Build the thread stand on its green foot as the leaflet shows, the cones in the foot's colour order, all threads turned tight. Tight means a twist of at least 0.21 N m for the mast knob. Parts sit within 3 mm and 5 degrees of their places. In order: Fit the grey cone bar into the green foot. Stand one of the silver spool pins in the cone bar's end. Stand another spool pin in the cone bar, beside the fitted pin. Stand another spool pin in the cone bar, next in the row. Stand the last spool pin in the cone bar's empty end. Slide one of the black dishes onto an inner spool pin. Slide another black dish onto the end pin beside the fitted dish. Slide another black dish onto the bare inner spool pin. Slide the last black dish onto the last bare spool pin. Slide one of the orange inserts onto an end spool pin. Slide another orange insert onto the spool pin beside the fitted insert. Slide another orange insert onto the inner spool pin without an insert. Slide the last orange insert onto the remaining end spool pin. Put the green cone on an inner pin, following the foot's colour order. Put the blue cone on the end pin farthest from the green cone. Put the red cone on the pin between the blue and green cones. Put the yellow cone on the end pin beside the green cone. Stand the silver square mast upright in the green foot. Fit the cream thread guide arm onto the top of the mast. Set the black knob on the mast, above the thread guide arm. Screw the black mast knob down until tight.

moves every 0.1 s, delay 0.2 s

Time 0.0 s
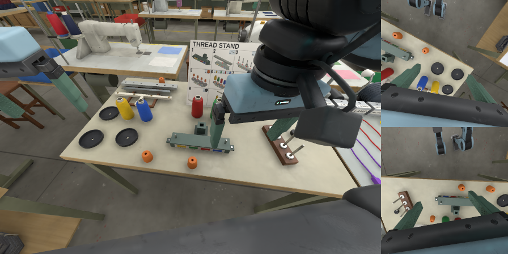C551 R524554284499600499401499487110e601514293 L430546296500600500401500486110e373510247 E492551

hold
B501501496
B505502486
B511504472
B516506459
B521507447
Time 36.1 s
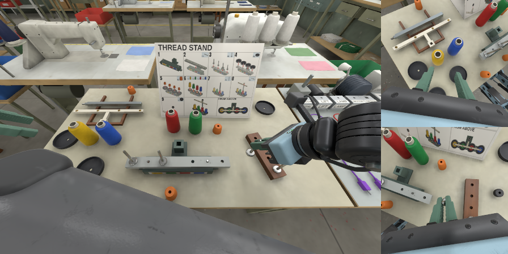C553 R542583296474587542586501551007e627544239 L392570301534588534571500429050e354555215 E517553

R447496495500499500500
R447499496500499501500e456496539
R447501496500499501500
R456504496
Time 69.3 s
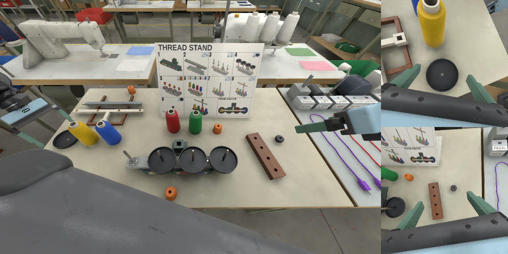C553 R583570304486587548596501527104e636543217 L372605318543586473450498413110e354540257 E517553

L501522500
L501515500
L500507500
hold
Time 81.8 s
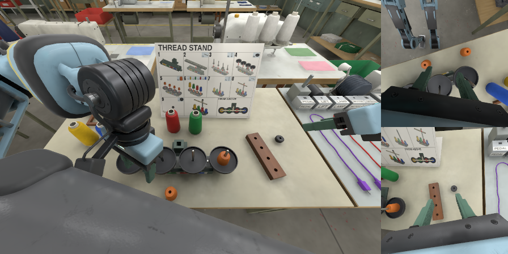C553 R583570304485586548596501527053e636546218 L469581273484596479417499556058e406536313 E517553

L520527491502536497500e541518506
L516531494501536497500e532521502
L511530497501532497500
L505525499501526497500
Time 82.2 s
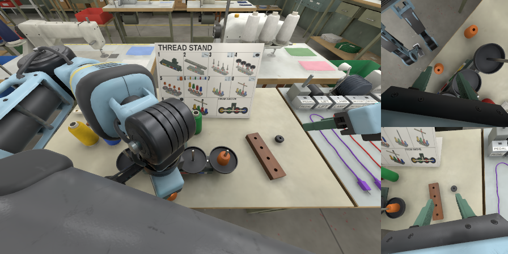C553 R583570304485586549596501527053e636546218 L479591269479597492460499592058e427542318 E517553

L502517499500517498500
L501507500500508499500
hold
hold
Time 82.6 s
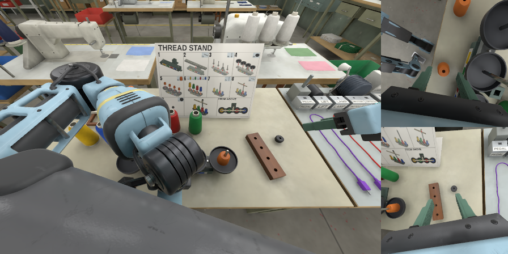C553 R583570304485586549596501527053e636546218 L482602268481598500498500600058e434549317 E517553

L499513500
L499525499500499500500
L500523499
L500515500
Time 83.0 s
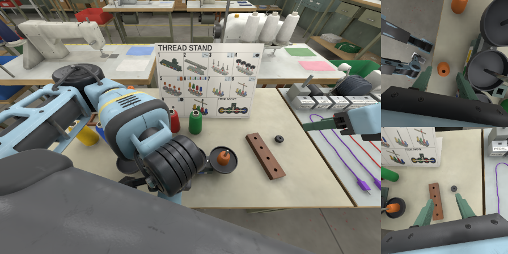C553 R583570304485586549596501527053e636546218 L482605268481598501500499600058e433551317 E517553

L500508500
hold
hold
hold
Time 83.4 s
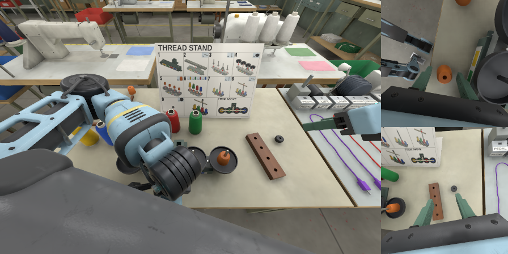C553 R583570304485586549596501527053e636546218 L482612267481598500499499600058e433556316 E517553

L500499500500500499462
hold
L500500500
hold
hold
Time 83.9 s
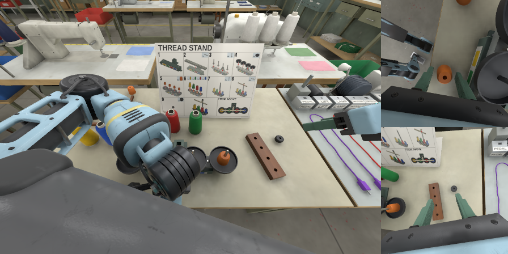C553 R583570304485586549596501527053e636546218 L482612267482598500499499600045e432556316 E517553

hold
L500495500
L500486501
L503474504
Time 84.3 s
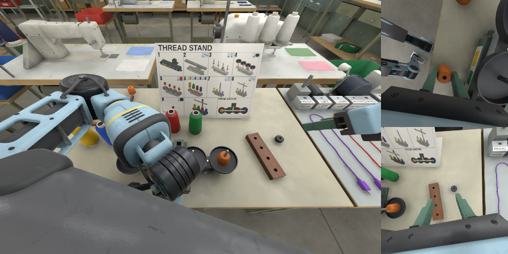C553 R583570304485586549596501527053e636546218 L482612267482598500499500600033e432556316 E517553

L506463508
L511458513e503460504
L515458519499500501500e503454502
L519460525e502463500
